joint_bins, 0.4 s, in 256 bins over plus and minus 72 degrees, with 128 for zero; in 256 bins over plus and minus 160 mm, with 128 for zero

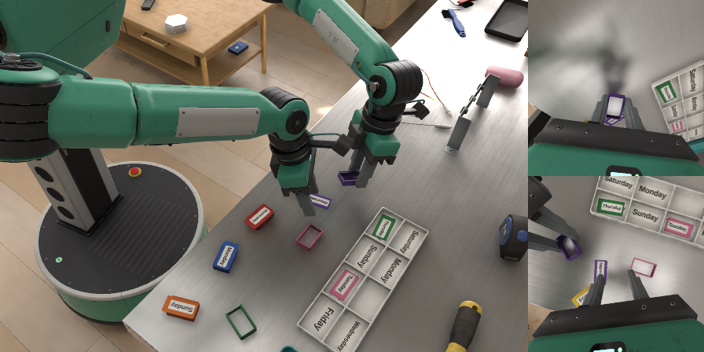R joints 106 21 -123 86 -87 54 49, 705 -99 46, 29 5 -96, 26 -96 3, 44. L joints 88 2 -98 38 -72 81 72, 766 3 36, -9 -20 -97, 62 -78 10, 30. Torso joints 594. Camera 858 -608 727, -29 58 -76, 90 43 -1

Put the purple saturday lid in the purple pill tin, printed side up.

122 116 134 106 154 152 131 102 125 132 133 127 133 123 137 53 128
